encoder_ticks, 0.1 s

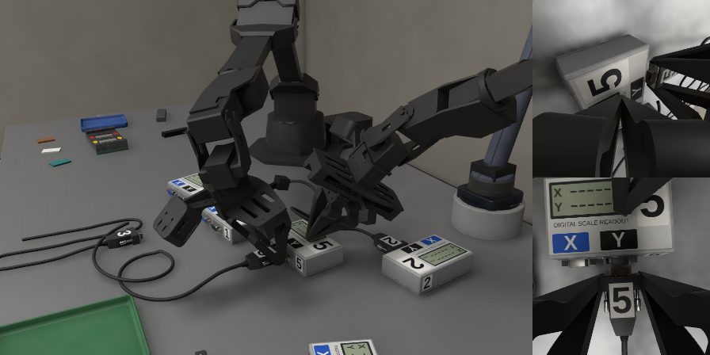R joints 50 46 59 15 89 45, 345 -56 26, -34 -1 -94, -4 100 0, 30. L joints 74 30 92 -43 30 4, 281 -55 43, 48 -43 -77, 83 -8 56, 0. Camera 620 484 376, -42 -83 -37, -89 46 -3
2612,2570,2720,2214,3061,2561,30,2891,2386,3099,1558,2387,2098,0

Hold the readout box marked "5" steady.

2612,2572,2727,2215,3052,2560,27,2891,2387,3100,1554,2386,2100,0
